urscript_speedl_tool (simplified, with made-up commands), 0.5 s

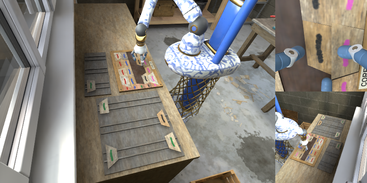R 89 753 953, 7 99 7, 95 -4 -32, 59, tips 0 -36 146, 31 18 146, -30 29 146. Base. Camera 781, 7 76 65, 100 -10 0

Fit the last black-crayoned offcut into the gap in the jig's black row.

speedl(in_tool([-0.117, 0.080, -0.050, 0.01, -0.03, 0.92]), a=5)
rq_move(150)
set_thumb([0.000, 0.000, 0.000])
set_index([0.000, 0.000, 0.000])
set_middle([0.000, 0.000, 0.000])
set_base([0.000, 0.000, 0.000])
